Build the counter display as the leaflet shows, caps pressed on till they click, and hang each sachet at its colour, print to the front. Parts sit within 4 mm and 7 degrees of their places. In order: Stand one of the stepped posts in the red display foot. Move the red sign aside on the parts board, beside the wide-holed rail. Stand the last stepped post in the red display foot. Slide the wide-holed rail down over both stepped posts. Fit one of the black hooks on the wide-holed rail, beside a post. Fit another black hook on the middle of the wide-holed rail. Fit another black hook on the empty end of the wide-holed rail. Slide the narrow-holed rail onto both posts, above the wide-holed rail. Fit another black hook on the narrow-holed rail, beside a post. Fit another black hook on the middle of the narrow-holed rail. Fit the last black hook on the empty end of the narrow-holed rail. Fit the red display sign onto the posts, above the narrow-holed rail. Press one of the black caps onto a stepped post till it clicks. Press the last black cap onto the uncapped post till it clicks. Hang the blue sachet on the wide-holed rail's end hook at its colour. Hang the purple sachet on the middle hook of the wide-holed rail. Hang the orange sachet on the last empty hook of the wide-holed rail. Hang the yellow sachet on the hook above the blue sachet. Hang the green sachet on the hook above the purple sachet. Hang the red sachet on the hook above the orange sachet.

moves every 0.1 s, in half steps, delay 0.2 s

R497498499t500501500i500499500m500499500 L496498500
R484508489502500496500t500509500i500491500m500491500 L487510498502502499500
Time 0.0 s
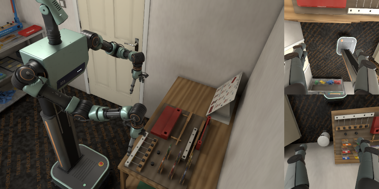C541 R505741427500600500549500587126t500425646i512574647m488574647e434709453 L504746554500600500451500413126t500575645i512426647m488426647e463713617

R465522474505498492500t500512500i500488500m500488500 L471528494502504496500
R444538455505496490500t500511500i500489500m500489500 L451546488501508495500
R427546439504494488500t500508499i500490499m500490499 L435560481499510494500
R419550430503492486500t500507500i500489500m500489500 L425566480499508494500
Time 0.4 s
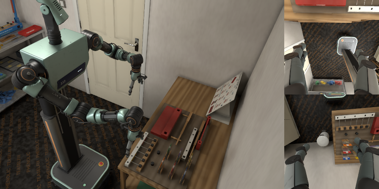C541 R501744424503600502548497588112t500435646i512564647m488564647e431712452 L501750554501600501449501414126t500575645i512426647m488426647e460716616

R417550429502490487500t500506500i500489500m500489500 L421570483500506496500
R418550431497490488500t500506500i500488500m500488500 L422570487
R418550431494490490500t500507500i500489500m500489500 L421572490499500498500
R417546434493490488500t500507500i500489500m500489500 L423566493502498499500
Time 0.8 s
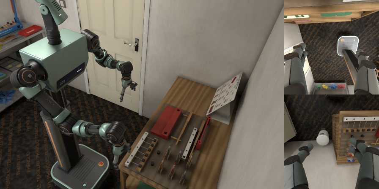C541 R485755410512599504542491590092t500443646i512552647m488552647e415726444 L486765550505600500445502417126t500575645i512426647m488426647e439729610

R414546436491488489500t500508500i500488500m500488500 L426566494504496502500
R409546439489486490500t500509500i500488500m500488500 L436556495507496503500
R407546440489486490500t500509500i500488500m500488500 L452544494507496503500
R407542444490486492500t500509500i500489500m500489500 L473524498504498502500
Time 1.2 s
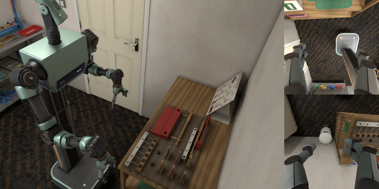C541 R468765396520598499534493594070t500451646i512539647m488539647e394734434 L471779548503600501446503416126t500575645i512426647m488426647e409736597

R404542446491486496500t500509500i500495500m500495500 L488510500
R404538451492484498500t500512500i500496500m500496500
R400538451492484498500t500512500 L500500504500500500500
R400534451493484500500t500504499i500494499m500494499
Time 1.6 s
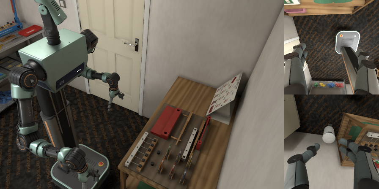C541 R448774384525597495524499597049t500462646i512528647m488528647e368735424 L465784547502600504447504415126t500575645i512426647m488426647e397735587

R398532452494486501500t500516495i500485496m500485496
R401530453495488503500t500506499i500496499m500496499
R400530451494488506500t500517495i500491497m500491497
R417524457495492503500t500496502i500508502m500508502
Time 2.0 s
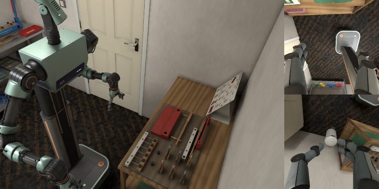C541 R428781374525597493513503599028t500475644i512519645m488519645e344724414 L465784548502600504447504415126t500575645i512426647m488426647e397735587

R438516468497494502500
R462508481t500491503
hold
R497498502498500501500
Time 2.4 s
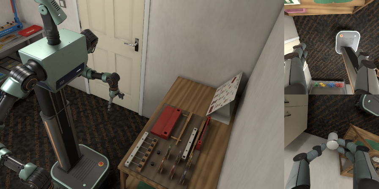C541 R412786365524597492507506600031t500476645i512523646m488523646e331710407 L465784548502600504447504415126t500575645i512426647m488426647e397735587

hold
R499498503
hold
hold
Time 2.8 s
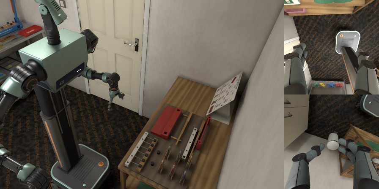C541 R411787365523597492507507600035t500473645i512526647m488526647e330708406 L466784548502600504447504415126t500575645i512426647m488426647e397736587

R500498504
hold
hold
hold
B501500502
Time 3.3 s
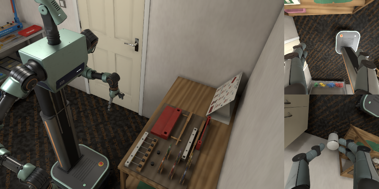C541 R411787365523597492507507600035t500473645i512526647m488526647e330709406 L466784548502600504447504415126t500575645i512426647m488426647e397736587

B502501507
B505503514
B507504522
R502496503 B510505529
B512507537
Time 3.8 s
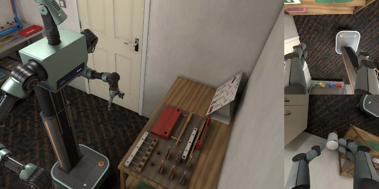C541 R415787366524597492505507600035t500473645i512526647m488526647e334709405 L466783549502600504449505414126t500575645i512426647m488426647e397736587

B514508543
B515509549
B518510555
B520512561
